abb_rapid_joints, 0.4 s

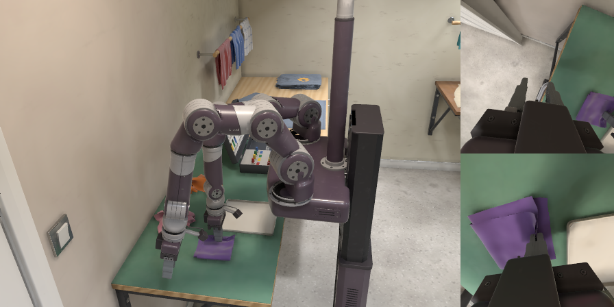R joints -36 77 -1 102 3 3 31, 353 28 20, -1 0 -100, 4 -100 0, 2. L joints 25 31 37 99 81 -1 -96, 411 354 158, 20 10 -98, 19 -98 -6, 40. Torso joints 897. Base. Camera -45 1204 1040, 24 -85 -47, -97 -24 -6
T_ROB_R: MoveAbsJ [-36.4,76.5,-1.0,101.8,3.1,3.0,30.9], vmax, fine, tool0;
T_ROB_R: g_MoveTo 2.1;
T_ROB_L: MoveAbsJ [24.9,31.0,37.3,98.8,81.4,-0.5,-95.9], vmax, fine, tool0;
T_ROB_L: g_MoveTo 39.5;
Set_torso [897.0];
Set_base [0.0,0.0,0.0];

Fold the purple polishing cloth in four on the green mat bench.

T_ROB_R: MoveAbsJ [-31.9,48.3,54.4,68.2,46.7,8.3,-15.6], vmax, fine, tool0;
T_ROB_R: g_MoveTo 0.0;
T_ROB_L: MoveAbsJ [24.8,30.7,37.6,98.8,81.4,-0.6,-95.8], vmax, fine, tool0;
